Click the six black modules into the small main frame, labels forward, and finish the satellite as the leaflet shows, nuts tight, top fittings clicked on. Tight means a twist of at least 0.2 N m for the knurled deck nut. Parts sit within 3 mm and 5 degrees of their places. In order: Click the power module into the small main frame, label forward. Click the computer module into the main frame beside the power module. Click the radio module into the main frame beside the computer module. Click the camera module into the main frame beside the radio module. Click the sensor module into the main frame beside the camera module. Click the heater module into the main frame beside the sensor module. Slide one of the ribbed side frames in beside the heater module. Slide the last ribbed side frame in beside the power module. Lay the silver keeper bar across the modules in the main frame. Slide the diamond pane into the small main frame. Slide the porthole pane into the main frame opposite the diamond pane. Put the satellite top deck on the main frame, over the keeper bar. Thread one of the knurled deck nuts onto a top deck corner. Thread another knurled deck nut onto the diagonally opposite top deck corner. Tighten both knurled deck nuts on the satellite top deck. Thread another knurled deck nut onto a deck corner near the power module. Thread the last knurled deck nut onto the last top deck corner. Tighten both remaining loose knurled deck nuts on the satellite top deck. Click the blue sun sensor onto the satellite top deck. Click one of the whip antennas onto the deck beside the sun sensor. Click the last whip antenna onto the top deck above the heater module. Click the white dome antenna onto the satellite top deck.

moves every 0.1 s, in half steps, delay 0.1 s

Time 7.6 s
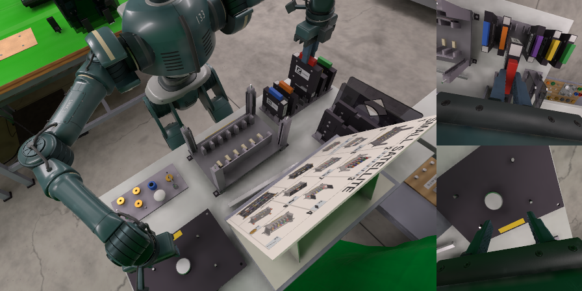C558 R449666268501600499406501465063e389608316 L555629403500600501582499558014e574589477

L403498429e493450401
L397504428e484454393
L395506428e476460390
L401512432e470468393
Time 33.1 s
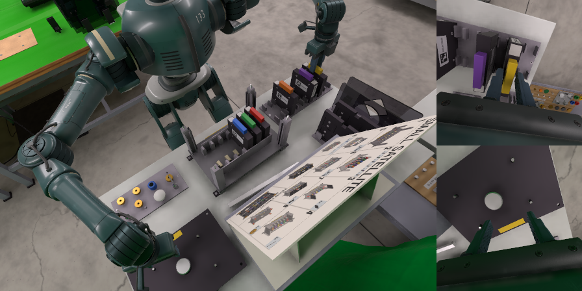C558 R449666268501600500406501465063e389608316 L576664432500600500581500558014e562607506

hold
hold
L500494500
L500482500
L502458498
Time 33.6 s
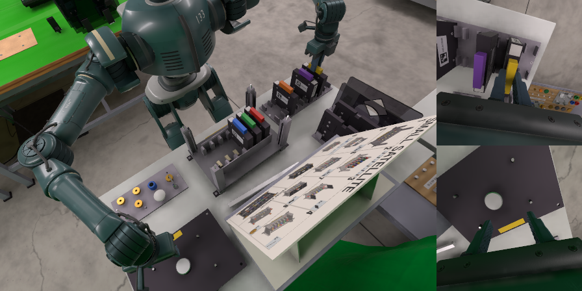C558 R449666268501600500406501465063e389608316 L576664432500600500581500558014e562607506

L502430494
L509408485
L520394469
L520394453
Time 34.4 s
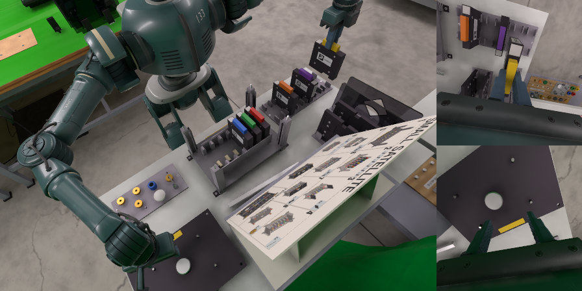C558 R449666268501600500406501465063e389608316 L576628417500600500581499558014e573599485

L403468429e518462419
L399472430e513460411
L397472430e507458406
L397472430
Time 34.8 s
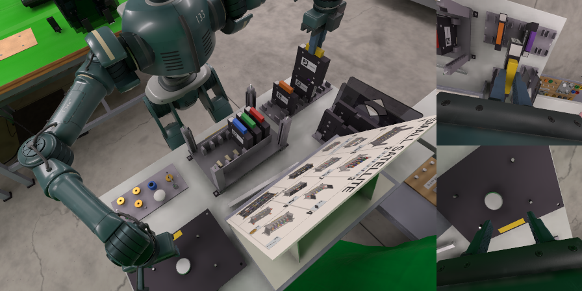C558 R449666268501600500406501465063e389608316 L555622402501600500581499558014e576590467

L397472430
L397472430
L399472428e470452395
L399472430e459452399
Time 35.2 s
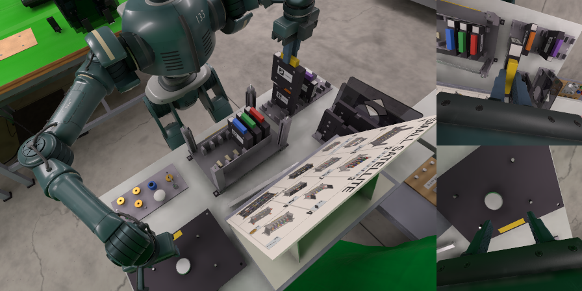C558 R449666268501600500406501465063e389608316 L534616387501600500581499558014e572581444

L399472430e449456400
L399480430e441464401
L397490428e435470405
L401514432e436486411
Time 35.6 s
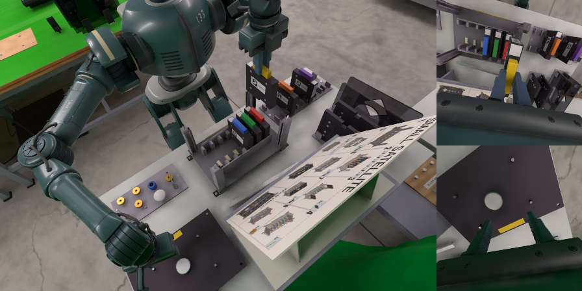C558 R449666268501600500406501465063e389608316 L513611372501600500581499558014e560573422

L412546439e444506422
L433580451e461526437
L456602467e481540454
L477604482e498544472
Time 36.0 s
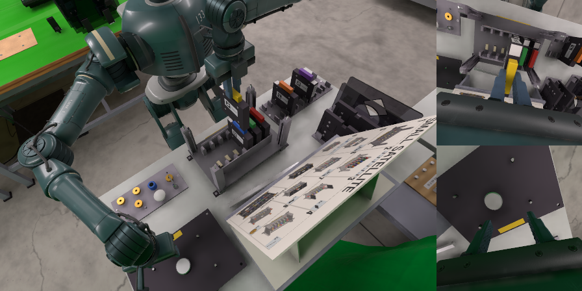C558 R449666268501600500406501465063e389608316 L497620361501600500581499558014e552574410

L492590493e507542484
L500566498e509532493
L502542500e506520496
L502524502e506512500
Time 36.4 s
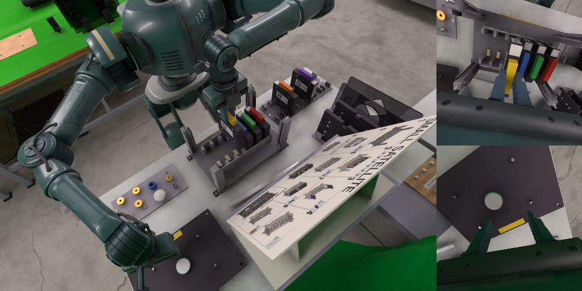C558 R449666268501600500406501465063e389608316 L494640358500600500581500558014e552583405

L502512500e504508500
Le502504500
L500500500
hold
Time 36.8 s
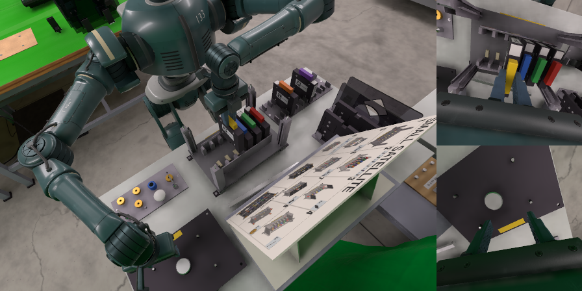C558 R449666268501600500406501465063e389608316 L494642358500600500581500558014e553585405

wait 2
L500510500
L500522500
L500536500
L500544500
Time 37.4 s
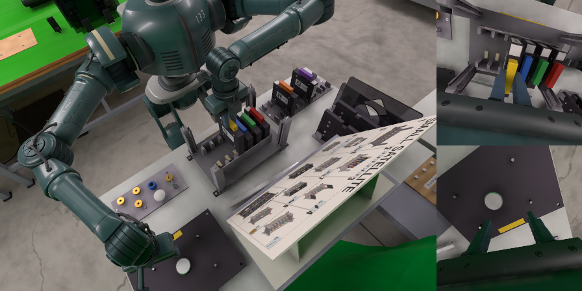C558 R449666268501600500406501465063e389608316 L494647358500600500581500558014e553587404

L500544500
L500536500
L500530500
L500530500
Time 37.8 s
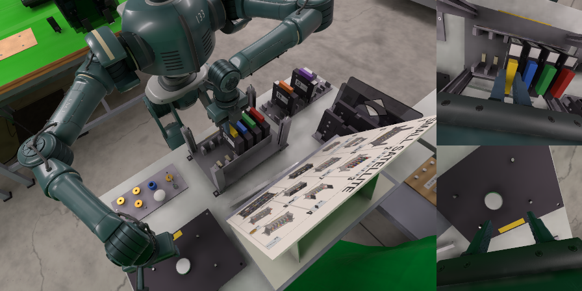C558 R449666269501600499406501465063e389608316 L494654358500600500581500558014e553591403

L500532500
L502528500
L502520500
L502514500
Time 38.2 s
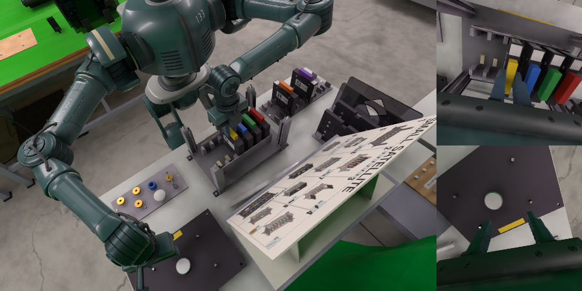C558 R449666269501600499406501465063e389608316 L494657358500600499582500558014e553592403

L502510500
L502504500
L502500500
L502494500
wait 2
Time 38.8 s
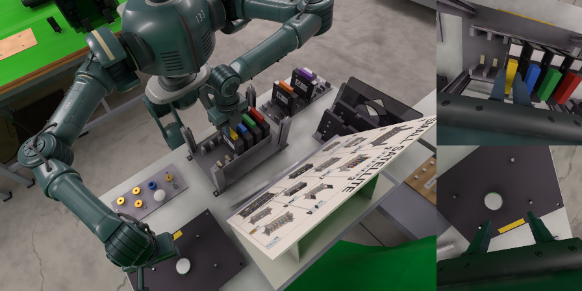C558 R449666268501600500406501465063e389608316 L494657358500600499582500558014e553592403

L500494500500500500515
L500494500500500500513
hold
hold
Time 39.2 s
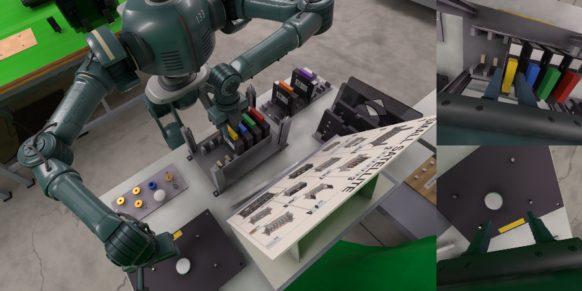C558 R449666268501600500406501465063e389608316 L494656358500600499582501558027e554592403

L500494500e496490500
L500482500
L508464507
L519444517
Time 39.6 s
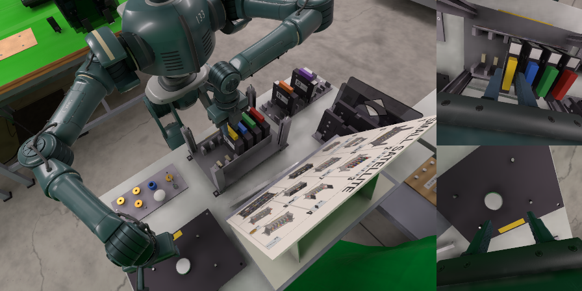C558 R449666268501600500406501465063e389608316 L494653358500600499582500558027e553590404

L538448533
L558472553
L577492568
L590498581e566504603
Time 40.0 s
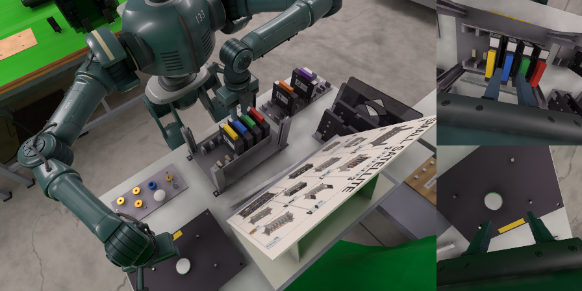C558 R449666268501600500406501465063e389608316 L506645369500600499582501558027e564587417

L596500585e563506619
L598502588e555514628
L600502588e542520636
L600500588
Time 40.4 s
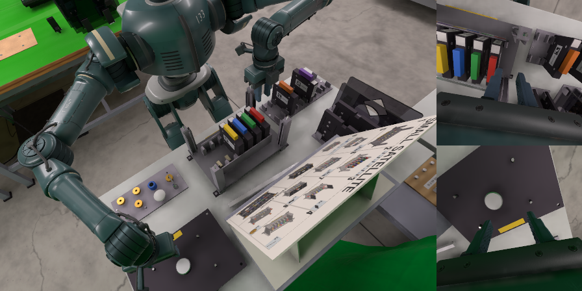C558 R449666268501600500406501465063e389608316 L526645388500600499582501558027e575589445

L598500588
L598500588
L600502588
L600502588
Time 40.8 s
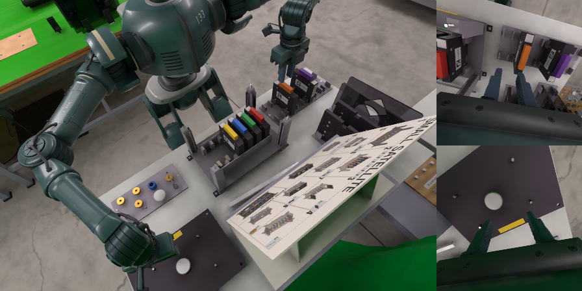C558 R449666268501600500406501465063e389608316 L546645407500600499582501558027e576597476

L596518583
L587544575
L566566559
L539574535
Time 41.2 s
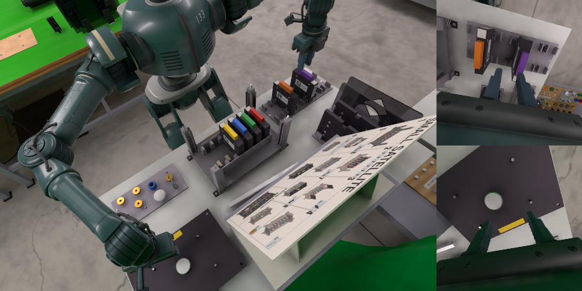C558 R449666268501600500406501465063e389608316 L562651422500600499581501558027e569604494

L519566515
L508546505
L502528500
L500514500
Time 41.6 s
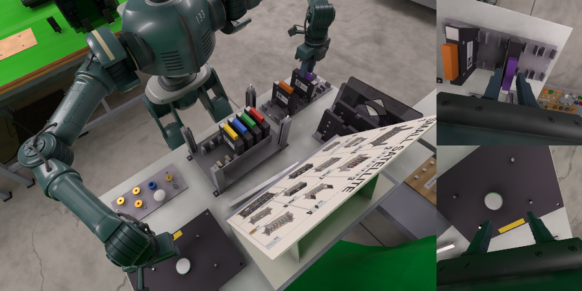C558 R449666268501600500406501465063e389608316 L566663425500600500582500558027e566607500

L500506500
L500502500
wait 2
L500500500500500500473
hold
